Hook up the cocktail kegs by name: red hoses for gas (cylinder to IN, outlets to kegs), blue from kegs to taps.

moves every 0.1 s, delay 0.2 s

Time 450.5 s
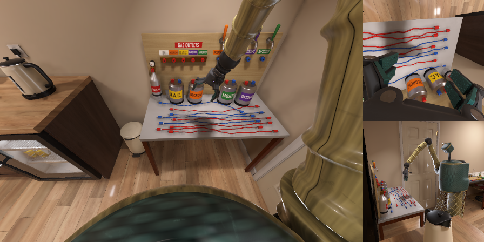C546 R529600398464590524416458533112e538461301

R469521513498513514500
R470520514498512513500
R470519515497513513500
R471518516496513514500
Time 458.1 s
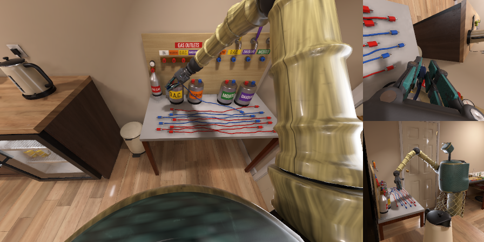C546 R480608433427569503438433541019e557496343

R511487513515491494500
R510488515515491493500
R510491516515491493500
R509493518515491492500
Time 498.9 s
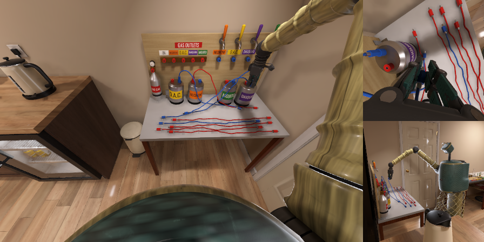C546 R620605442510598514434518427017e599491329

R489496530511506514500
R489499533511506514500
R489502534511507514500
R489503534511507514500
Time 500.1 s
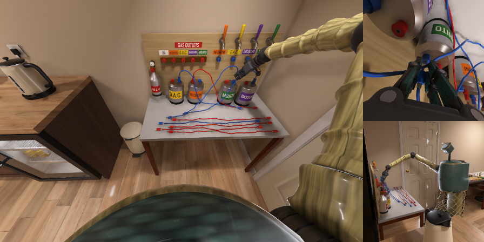C546 R608610472473582550414502449017e620513333

hold
hold
R499499499
R498499499
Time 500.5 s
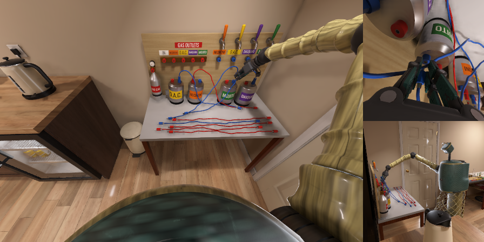C546 R608610472472582550414502449017e620514333

hold
hold
hold
hold
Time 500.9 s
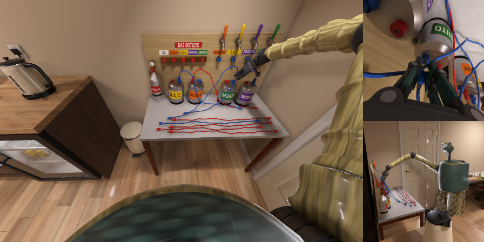C546 R608610472472582550414502449017e620514333

R499505500
R498509500
R498510500
R498507500
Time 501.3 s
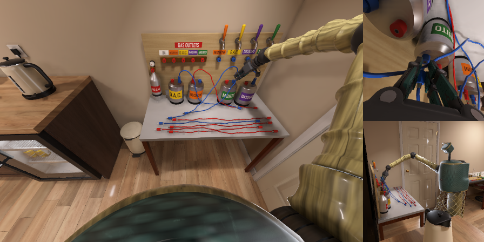C546 R608611472472582550414502449017e620515334

R499506499
R499506499
R499508499
R500509499
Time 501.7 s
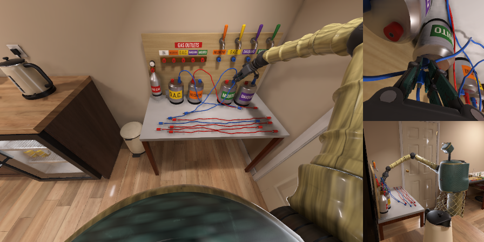C546 R608615472472582550414502449017e621516335

R500508499499500499500
hold
R500507499
hold
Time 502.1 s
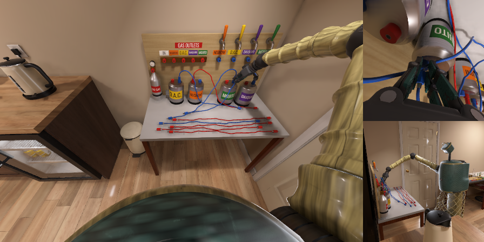C546 R608616473472581551414503449017e621517335

hold
R500508499
hold
R501505500
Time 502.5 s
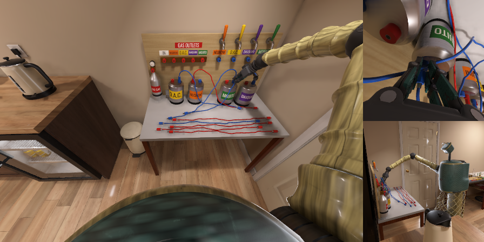C546 R607616473473582551414503449017e621517335

R501501500499500500510
R501500500499500500509
hold
R498498500500500499500
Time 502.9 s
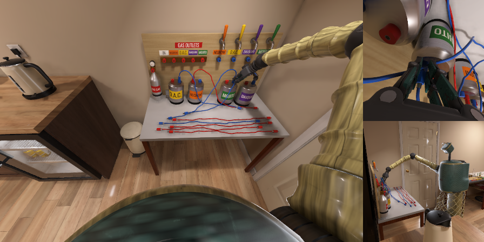C546 R608617472472582550414502449027e621517335

R497499500
hold
hold
hold
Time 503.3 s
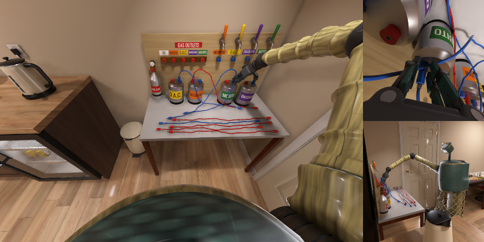C546 R607616473473582550414503449026e621517335

R499499500
hold
R500500500
hold
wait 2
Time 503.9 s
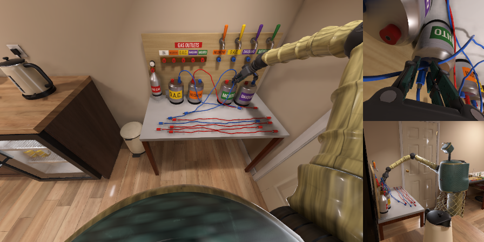C546 R608617473473582550414503449026e620517335

R500499500
R500496499
R500493499500500500474
R499494499
R499497500
hold
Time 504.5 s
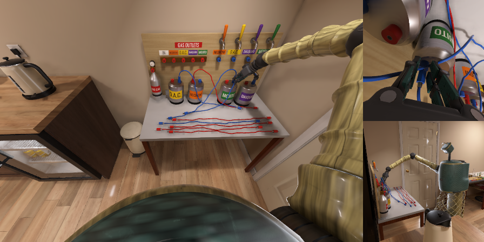C546 R608615472473582550414502449026e621516335

hold
hold
R499505500499500499500
R499510499498500499500
R499516499497500500500
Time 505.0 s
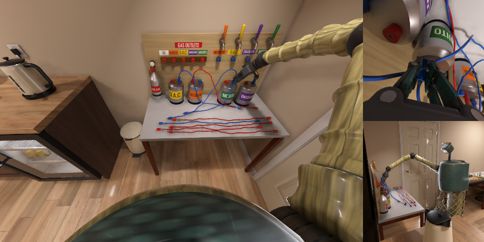C546 R608615472473582550414502449017e620516335

R499521498496499500500
R499525498
R498528498494499499500
R498528498
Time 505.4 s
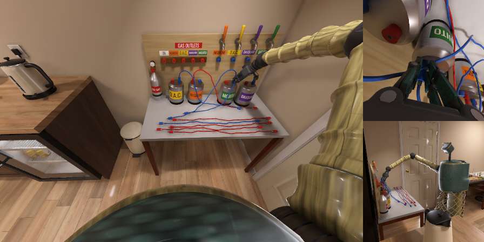C546 R608616473472582550414502449017e621518336

R498524498
R499516499496499499500
R499509500497500499500
R499503500498500499500
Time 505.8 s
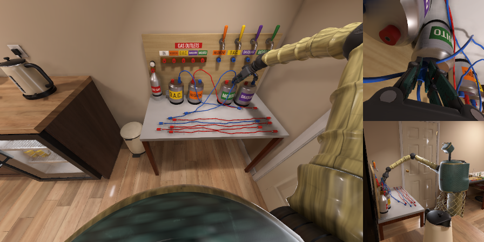C546 R608617473472582550414502449017e621518337

R499498501499500499500
R500497500500500499500
hold
hold
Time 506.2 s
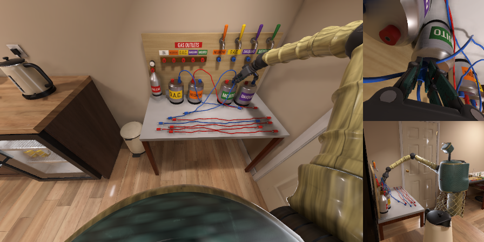C546 R608616472472582550414502449017e621517335

R499499499500500500500
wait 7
R499499499500500500517
hold
hold
hold
hold
hold
hold
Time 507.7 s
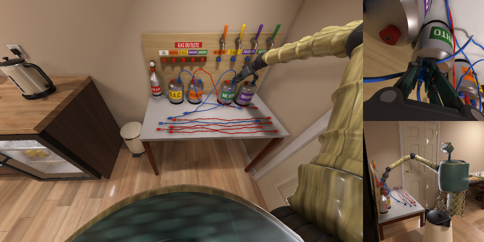C546 R608616472472582550414502449017e621517335

hold
hold
R502494497
R506485491500500499500
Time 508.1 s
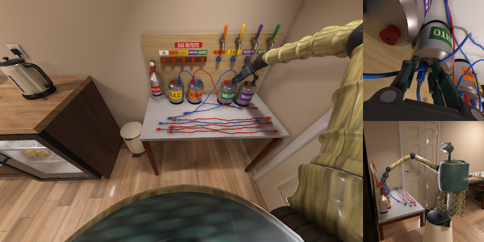C546 R608616472472582549414502449034e621517335

R510478481498498497500
R512476471494495494500
R513479468491492491500
R513483468490490489500
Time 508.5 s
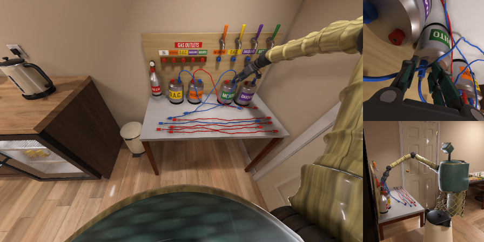C546 R611610466474584547415504447034e622509329

R513486469489490488500
R513487468489490488500
R513489468489490487500
R515492469488490487503
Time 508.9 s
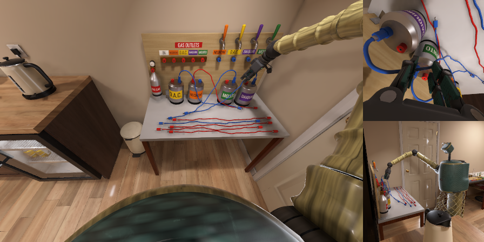C546 R617603454481592534423508436034e619501325

R516496472488490487500
R518501474489491487504
R521506476489491486500
R523511478489492485503
